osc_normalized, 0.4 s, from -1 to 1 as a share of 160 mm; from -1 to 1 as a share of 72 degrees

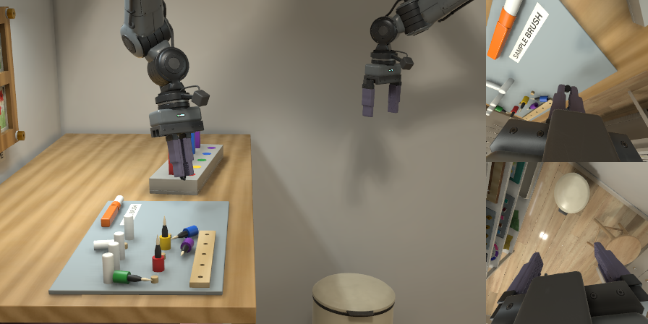R 80 -250 139, 0 0 -100, -17 -99 0, 94. L 152 415 95, -27 9 -96, -29 -96 -1, 10. Base. Camera -761 1309 437, 63 -74 -25, -76 -65 0

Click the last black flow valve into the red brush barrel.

[0.000, 0.000, 0.000, 0.000, 0.000, 0.000, -1.00, 0.258, -0.203, 0.123, -0.069, -0.202, -0.036, 1.00, 0.000, 0.000, 0.000]
